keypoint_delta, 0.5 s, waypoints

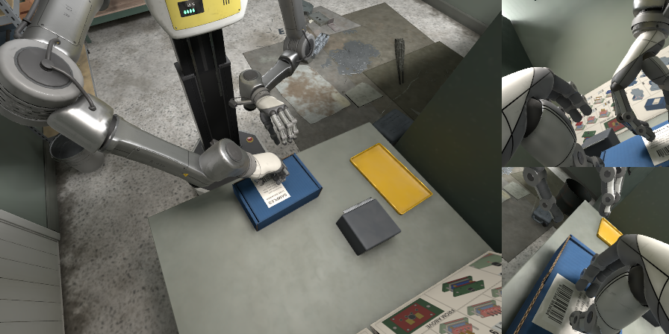R 28 667 356, 8 100 -3, 89 -6 44, 26, tips 15 30 134, 25 72 136, 7 72 135, -11 72 131. L 71 618 462, 33 61 -72, -36 78 51, 56, tips 13 -15 134, 25 -87 135, 6 -87 135, -11 -87 131. Base. Camera 766, -3 86 51, 100 3 0

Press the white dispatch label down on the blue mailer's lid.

R497513505491500527483500523t500500500i500500499m500499500r500500501 L499500500501500500501500500t500499500i500500500r500499500
